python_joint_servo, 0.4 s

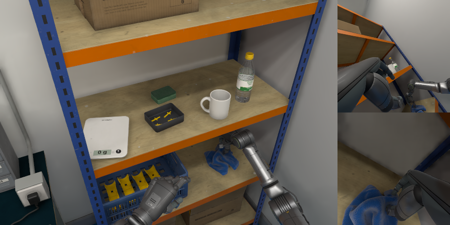R joints 47 35 73 20 -75 16, 853 -476 586, 17 -4 -98, 96 -23 17, 18, tips 18 30 148, 19 78 149, 7 52 89, -12 48 79, -25 47 71. L joints 52 3 137 54 -84 10, 509 -43 894, 33 -76 -57, -24 51 -82, 35, tips 18 -19 148, 18 -92 149, 7 -52 89, -12 -48 79, -25 -46 71. Torso joints 325. Camera -6 252 1682, 71 -34 -62, -45 -89 -2
right.servo_j([0.812, 0.604, 1.275, 0.354, -1.308, 0.279])
right.gripper.move(0.018)
right.move_thumb(0.018, 0.030, 0.148)
right.move_index(0.019, 0.078, 0.149)
right.move_middle(0.007, 0.052, 0.089)
right.move_ring(-0.012, 0.048, 0.079)
right.move_little(-0.025, 0.047, 0.071)
left.servo_j([0.904, 0.055, 2.388, 0.936, -1.469, 0.178])
left.gripper.move(0.035)
left.move_thumb(0.018, -0.019, 0.148)
left.move_index(0.018, -0.092, 0.149)
left.move_middle(0.007, -0.052, 0.089)
left.move_ring(-0.012, -0.048, 0.079)
left.move_little(-0.025, -0.046, 0.071)
torso.move(0.325)

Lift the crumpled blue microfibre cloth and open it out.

right.servo_j([0.809, 0.603, 1.274, 0.354, -1.303, 0.279])
right.gripper.move(0.007)
right.move_thumb(0.018, 0.037, 0.148)
right.move_index(0.019, 0.071, 0.150)
right.move_middle(0.008, 0.052, 0.089)
left.move_index(0.018, -0.092, 0.150)
left.move_ring(-0.012, -0.049, 0.079)
